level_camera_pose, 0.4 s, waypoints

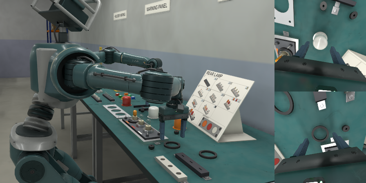R 150 375 1036, 0 100 0, -93 0 -36, 80. L 98 336 1440, 0 100 0, 93 0 38, 70. Base. Camera 419, 0 19 98, 100 -2 0
R537594509500600500407500464080 L525584610500600500593500538070 B500500500

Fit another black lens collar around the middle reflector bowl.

R537596509500600500407500463080 L524584610
